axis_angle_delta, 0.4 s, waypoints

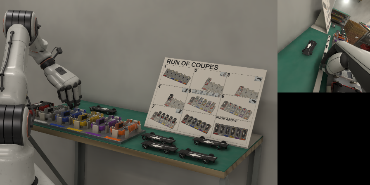R 468 494 26, 24 11 -96, 41 -91 0, 0, tips 21 53 177, 23 79 179, 9 62 106, -14 57 94, -30 56 84. Base. Camera -260 -1224 497, 51 83 -21, 86 -51 5

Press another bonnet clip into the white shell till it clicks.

position: 0.0 0.0 0.0; thumb: 0.1 0.8 -0.3; index: 0.1 -0.8 -0.3; middle: 0.0 -0.1 -0.6; ring: 0.0 0.0 -0.5; little: 0.1 0.0 -0.4
base: 0.0 0.0 0.0
